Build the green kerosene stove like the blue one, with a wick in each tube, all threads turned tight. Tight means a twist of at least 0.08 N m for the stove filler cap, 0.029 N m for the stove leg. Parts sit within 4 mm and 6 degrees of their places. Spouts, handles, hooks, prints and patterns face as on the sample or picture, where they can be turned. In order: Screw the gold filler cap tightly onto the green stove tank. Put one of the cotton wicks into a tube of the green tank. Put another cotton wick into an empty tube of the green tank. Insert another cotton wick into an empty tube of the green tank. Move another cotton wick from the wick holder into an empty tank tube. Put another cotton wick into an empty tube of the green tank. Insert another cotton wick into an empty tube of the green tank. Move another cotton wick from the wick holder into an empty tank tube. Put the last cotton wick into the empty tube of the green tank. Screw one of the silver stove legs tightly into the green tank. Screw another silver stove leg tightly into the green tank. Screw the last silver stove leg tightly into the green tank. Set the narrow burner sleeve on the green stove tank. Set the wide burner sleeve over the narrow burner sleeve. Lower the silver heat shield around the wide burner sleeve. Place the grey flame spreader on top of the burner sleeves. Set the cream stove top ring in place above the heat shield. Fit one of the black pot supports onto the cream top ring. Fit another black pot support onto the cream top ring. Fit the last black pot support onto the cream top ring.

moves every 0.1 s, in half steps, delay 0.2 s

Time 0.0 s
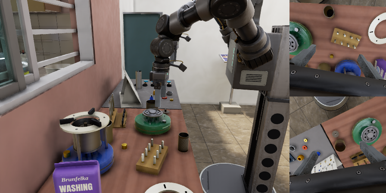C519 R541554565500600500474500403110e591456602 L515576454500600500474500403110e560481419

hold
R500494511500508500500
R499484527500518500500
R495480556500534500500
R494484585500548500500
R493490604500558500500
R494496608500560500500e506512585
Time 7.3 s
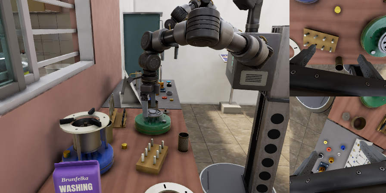C519 R539553598500600500420500440110e592461630 L504591464500600500531500595110e544503422

L435574505500500500460
L428588505500500500460
L428590505499500502472e458566553
L432590506
L435588505
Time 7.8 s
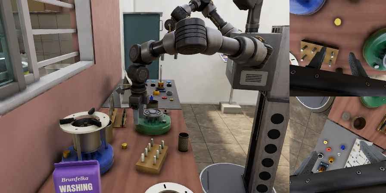C519 R539554599500600500420500440110e593461630 L490606465501600500531500595051e536512432

L446578504e472572556
L461566503e482564545
L478546501
L492528499
L498512499
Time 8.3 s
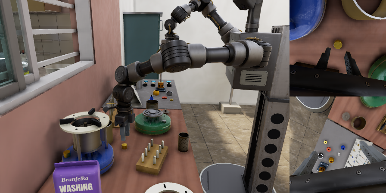C519 R539554599500600500420500440110e592461630 L475627466500600500531500595038e527530447

hold
hold
hold
L499508502
L501516503
L504518501
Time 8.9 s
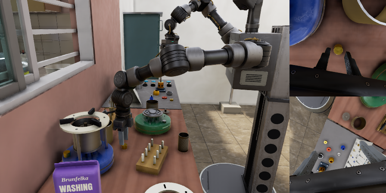C519 R539554599500600500420500440110e592461630 L474631466500600500531500595038e527533449

L504514501
L502516501
L500518500
L500514500
hold
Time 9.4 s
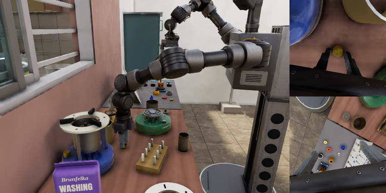C519 R539553598500600500420500440110e592461630 L474635466500600500531500595038e527536450

L500502500
L502500501500500500485
hold
hold
hold
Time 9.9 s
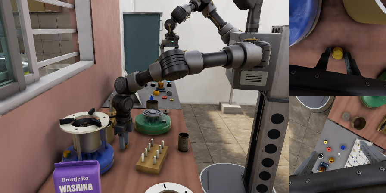C519 R539553598500600500420500440110e592461630 L474637467500600500531500595038e527537451

L500500500
hold
L500498500
L500486500
L503472503
L523460519500498500500
L546456537500494500500
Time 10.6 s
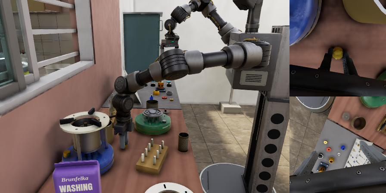C519 R539554598500600500420500440110e592461630 L474636467500600500531500595026e527537450

L565458550500492500500
L573462557501492498500
L576466561501492498500
L577468563501492498500
L580468562501492498500
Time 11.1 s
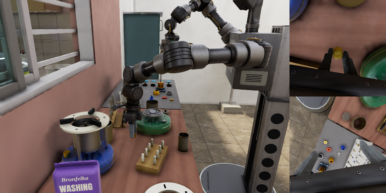C519 R539553598500600500420500440110e592461630 L486626476499600500526500596026e529529442

L580468562501492498500
L579470564501490498500e495480515
L579472564501490498500e491468531
L579476564499492497500e488466540
L578484561499492497500e487480544
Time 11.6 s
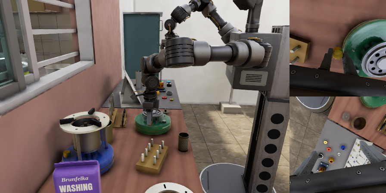C519 R539553598500600500420500440110e592461630 L507617492499600500519500598026e530524441

L561500551500492500500e487498542
L543518534500494500500
L524524517
L508520507
R500500500
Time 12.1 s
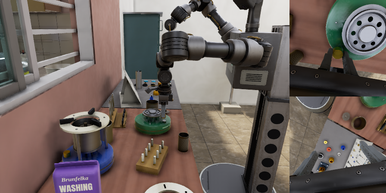C519 R539553599500600500420500440110e592461630 L524615506499600500512501599026e527521452

L500504500
hold
hold
L500504500
L499508502
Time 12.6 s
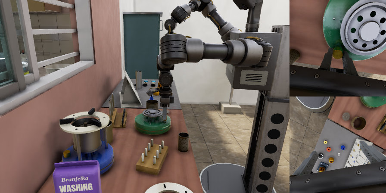C519 R539554599500600500420500440110e592461630 L525618507500600500512500599026e526523453

L499510502
L499508502
L500508500
L500508500
hold
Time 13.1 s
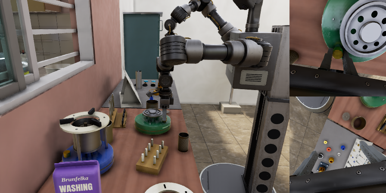C519 R539554599500600500420500440110e592461630 L525620507499600500512500599026e526524453

hold
hold
L500502500
L500506500
L500500500
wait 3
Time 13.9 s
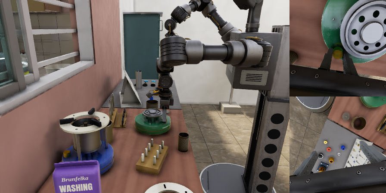C519 R539553599500600500420500440110e592461630 L525621507499600500512500599026e526525453

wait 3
L500502500
hold
hold
L500502500501538498500
L500502500501576498500
L500502500500594500500
L500502500502594501500
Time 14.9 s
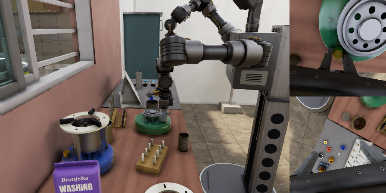C519 R539554599500600500420500440110e592461630 L525621507500600500529500596026e526525453

L500500500502594501500e501486504
L500498500500594500500
L500498500500596500500
L500496500500590500500
L500496500500558500500
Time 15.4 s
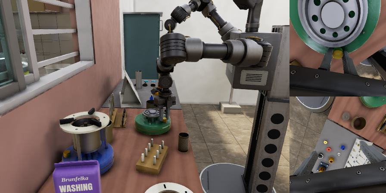C519 R539554599500600500420500440110e592461630 L525621507500600500591500541026e526522454

hold
hold
hold
L500500500500500500500
hold
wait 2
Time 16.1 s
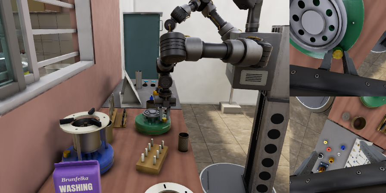C519 R539554599500600500420500440110e592461630 L525621507500600500600500508026e526522455

L500500500500500500510
L500500500500500500504
hold
hold
hold
hold
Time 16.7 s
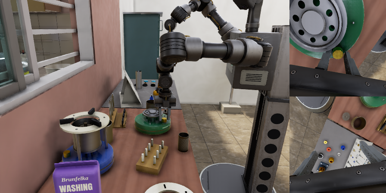C519 R539554599500600500420500440110e592461630 L525621507500600500600500508030e526522455

L502500501500484500500
L502500501500446500500
L500500500500412500500
L500500500500398500500
L500500500500396500500e500506494
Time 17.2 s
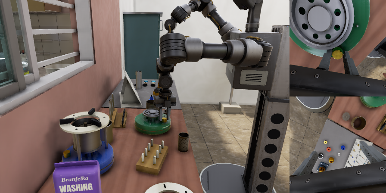C519 R539554599500600500420500440110e592461630 L525621507500600500595500532030e526522454

L500498500500394500500
L500498500500394500500
L500500500498396499500
L500500500500410500494
L500500500500452500500
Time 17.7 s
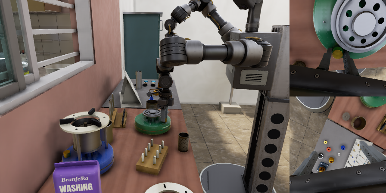C519 R539554599500600500420500440110e592461630 L525621507500600500528500596030e526525453

L502500501500484500500
hold
L500500500
hold
L500500500500516500500e500492506
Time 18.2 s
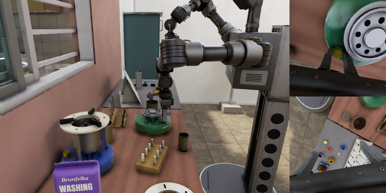C519 R539554599500600500420500440110e592461630 L525621507500600500497500600027e526527452

L500500500500554500500
L500500500500588500500
L500500500500602500500
L500500500500604500500
L499500502502606501500e500486506
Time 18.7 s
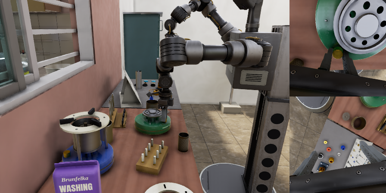C519 R539554599500600500420500440110e592461630 L525621507500600500540500592027e526525453

L499500502502604501500
L499500502500606500500
L499500502500590500504
L499500502500550500500
L499500502500516500500
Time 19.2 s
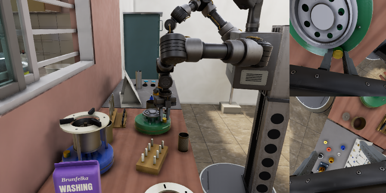C519 R539554598500600500420500440110e592461630 L525621507500600500598500521027e526523454

hold
L501500498500484500500
L501500498500444500500
L503500499500410500500e500504494
L500500500500398500500
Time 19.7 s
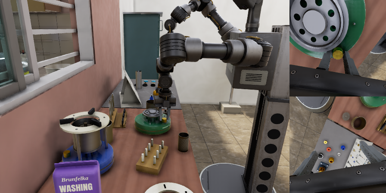C519 R539554599500600500420500440110e592461630 L525621507500600500599500516031e526522455

L500500500500396500500
L500500500500396500500
L500500500500394500500e501510496
L500500500500394500500
L502498501500410500494
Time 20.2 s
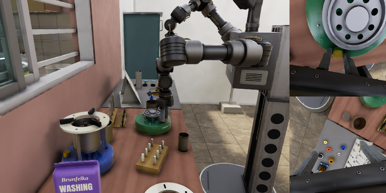C519 R539554599500600500420500440110e592461630 L525621507500600500547500588031e526525453

L502498501500450500500
L500500500
hold
L500500500500516500500
L500500500500554500500
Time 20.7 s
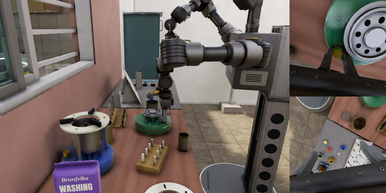C519 R539554599500600500420500440110e592461630 L525621507500600500498500600027e526527452

L500500500500588500500e499484510
L500500500500602500500
L500500500500606500500
L499500502502606501500
L499500502502606501500
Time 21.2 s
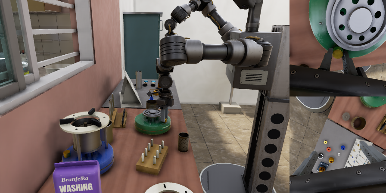C519 R539554598500600500420500440110e592460630 L525621507500600500557500582027e526524453

L499500502502604501500
L499500502500588500504e499486508
L499500502500550500500
hold
hold
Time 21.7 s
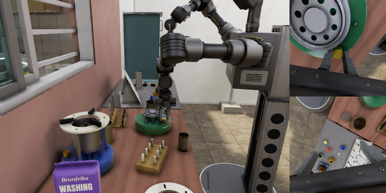C519 R539554598500600500420500440110e592461630 L525621507500600500599500510027e526522454

L501500498500484500500
L501500498500446500500
L500500500500412500500
L500500500500398500500
L500500500500394500500e501508498
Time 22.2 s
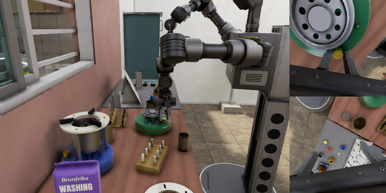C519 R539554599500600500420500440110e592461630 L525621507500600500595500532031e526522454

L502500501500394500500
L502500501498396499500
L501500498498396499500
L500500500500412500494
L500500500500450500500
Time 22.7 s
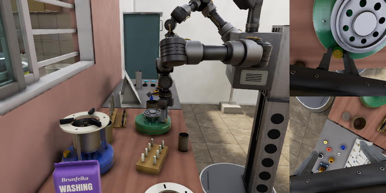C519 R539554599500600500420500440110e592461630 L525621507500600500529500596031e526526453

hold
hold
L500500500499516502500
L500500500500554500500e499486504
L500500500500588500500
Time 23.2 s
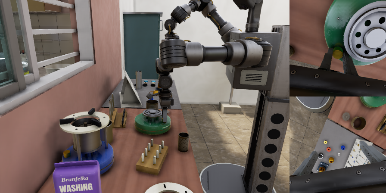C519 R539554599500600500420500440110e592461630 L525622507500600500499500600026e526527452

L500500500500602500500
L500500500500606500500
L500500500500604500500
L500500500502606501500e501486504
L499500502502606501500
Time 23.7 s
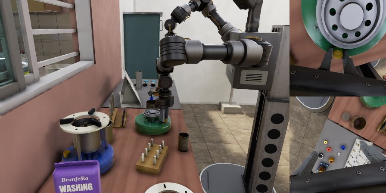C519 R539554599500600500420500440110e592461630 L525622507500600500571500570026e526525454

L499500502500590500500
L499500502500550500500
hold
hold
L500500500500500500504
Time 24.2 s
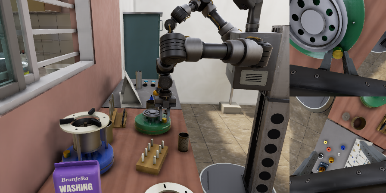C519 R539554598500600500420500440110e592461630 L525622507500600500600500507026e526522455

hold
hold
hold
L502500501500496500500
L502500501500464500500
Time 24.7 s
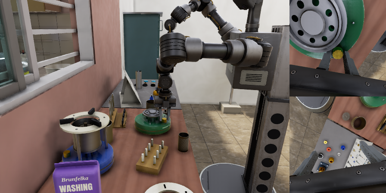C519 R539554599500600500420500440110e592461630 L525622507500600500600500507030e526522455

L500500500500426500500
L500500500500402500500e500506494
L500498500500396500500
L500498500500396500500
L500500500500396500500
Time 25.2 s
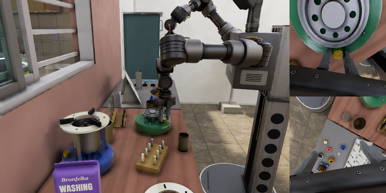C519 R539554599500600500420500440110e592461630 L525622507500600500582500558030e526524454

L500500500500396500500
L500500500500398500494e501504498
L500500500498430499500
L500500500498470499500
hold
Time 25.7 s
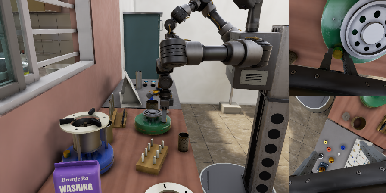C519 R539554598500600500420500440110e592461630 L525622507500600501504499600027e526526452

L500500500500502500500
L500500500500534500500
L500500500500574500500
L500500500500598500500
L500500500502604501500
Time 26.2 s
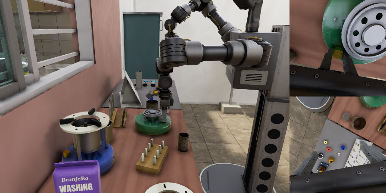C519 R539554598500600500420500440110e592461630 L525622507500600500514500599026e526526453

L500500500502606501500
L500500500500606500500e499488508
L500500500500604500500
L500500500500602500504
L500500500500570500500e499488502
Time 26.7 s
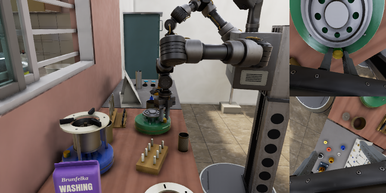C519 R539554598500600500420500440110e592461630 L525622507500600500588500547026e526524454

L500500500500530500500
hold
L502500501500498500500
L500500500500466500500
L500500500500426500500
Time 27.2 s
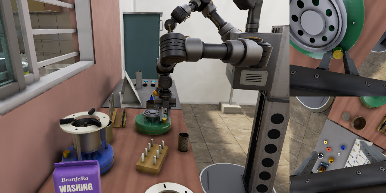C519 R539554599500600500420500440110e592461630 L525622507500600500600500508030e526522455

L500500500500400500500
L500500500500396500500e500506494
L500500500500396500500
L502500501500396500500
L502500501500396500500
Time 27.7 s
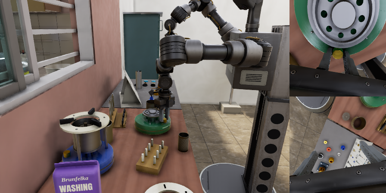C519 R539553598500600500420500440110e592461630 L525622507500600500569500572030e526524454

L500500500498398499494
L500500500498430499500
L500500500500470500500
hold
L500498500499502502500
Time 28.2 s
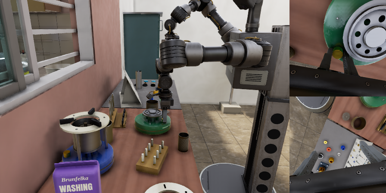C519 R539554599500600500420500440110e592461630 L525622507500600500498500600027e526528453

L500498500499534502500e499488504
L500498500500574500500
L500500500500598500500
L500500500500604500500
L499500502500606500500e498482506
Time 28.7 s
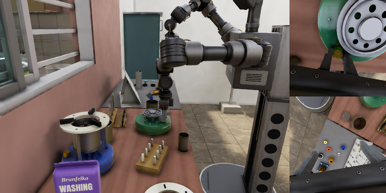C519 R539554599500600500420500440110e592461630 L525622507500600500531500595027e526526453

L499500502500606500500
L499498502500604500500
L499498502503602499504
L499498502503572499500
L500498500500530500500
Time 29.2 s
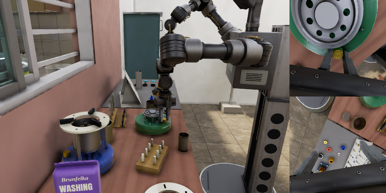C519 R539554598500600500420500440110e592460630 L525622507500600499596500529027e526523455

hold
L502500501500496500500
L500500500500464500500
L500500500500426500500
L500500500500402500500e501504498
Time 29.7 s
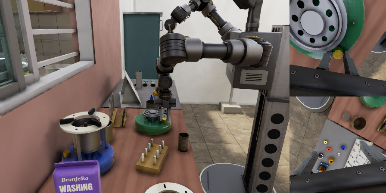C519 R539554599500600500420500440110e592460630 L525622508500600500599500511031e526523455

L500500500500396500500
L502500501500396500500
L502500501500394500500
L500500500498394499500
L498500499498398499494
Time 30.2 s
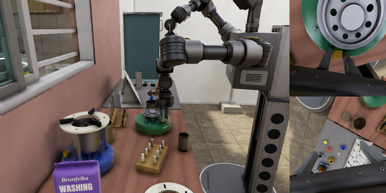C519 R539554599500600500420500440110e592461630 L525622508500600500555500583031e526525453

L500500500500430500500e501502498
L502500501500470500500
L502500501
L502500501500504500500
L502500501500534500500
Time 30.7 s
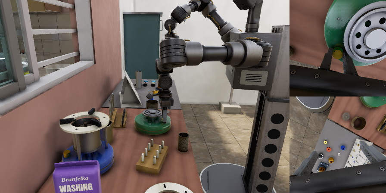C519 R539554598500600500420500440110e592461630 L525622507500600500497500600026e526527453

L502500501500574500500
L502500501500600500500
L502500501500606500500
L502500501500606500500e499484504
L500500500500604500500
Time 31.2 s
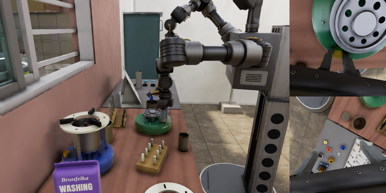C519 R539554599500600500420500440110e592461630 L525622507500600500549500587026e526526453

L500500500501606498500
L500500500501602498500
L500500500500570500500
L500500500500530500500
hold
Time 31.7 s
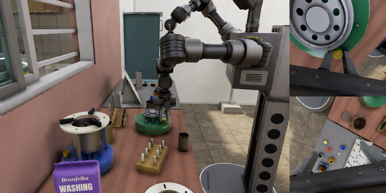C519 R539554599500600500420500440110e592461630 L525622507500600500599500514026e526523455

hold
L500500500500500500504
hold
hold
hold
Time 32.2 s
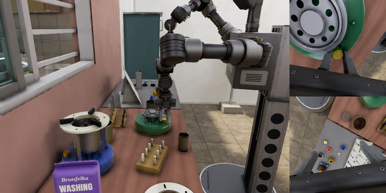C519 R539554599500600500420500440110e592461630 L525622507500600500600500507030e526523455

L500500500500496500500
L500500500500466500500
L500500500500426500500e500502494
L500500500500402500500
L500498500500398500500
L502500501500396500500
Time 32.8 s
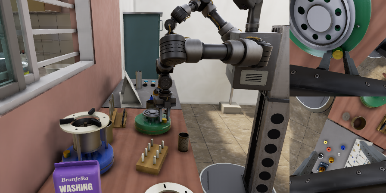C519 R539554599500600500420500440110e592461630 L525622507500600500594500533030e526524454

L502500501500394500500e501506498
L501500498498396499500
L500498500497400501494
L500500500499430502500
L500500500500470500500
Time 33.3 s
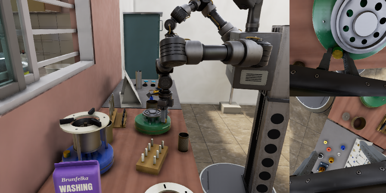C519 R539554598500600500420500440110e592461630 L525622507500600500529500596030e526526453

hold
L500500500500502500500
L500500500500534500500
L500500500500574500500
L500500500500598500500
